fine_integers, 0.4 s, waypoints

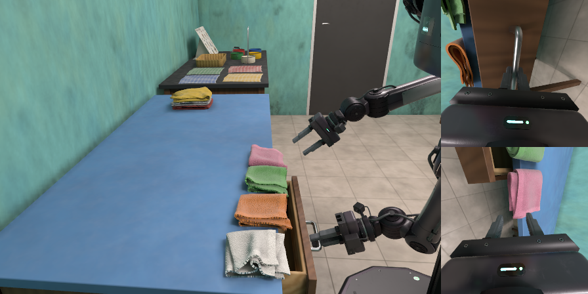R 392 -229 807, 77 0 -64, 64 0 77, 50. L 379 92 658, 94 -1 -34, -34 0 -94, 12. Base. Camera 534 850 1285, 12 -91 -41, -99 -12 -4
39217,-22870,80746,17071,16982,7938,4977,37880,9224,65762,-14600,14706,-10324,1166,0,0,0

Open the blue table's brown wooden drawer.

39183,-22855,80763,17070,16980,7941,4977,37305,9246,65897,-14566,14701,-10331,11,22,-6,0
